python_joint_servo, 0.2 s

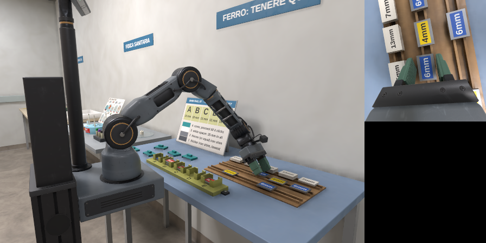R joints 10 49 88 -57 48 -62, 577 -206 33, 5 -64 -77, -100 -7 0, 46. Torso joints 524. Base. Camera -182 -823 395, 52 84 -17, 85 -53 -2
arm.servo_j([0.167, 0.858, 1.540, -0.994, 0.839, -1.077])
arm.gripper.move(0.046)
torso.move(0.524)
base.move(0.000, 0.000, 0.000)

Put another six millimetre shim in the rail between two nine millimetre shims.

arm.gripper.move(0.028)
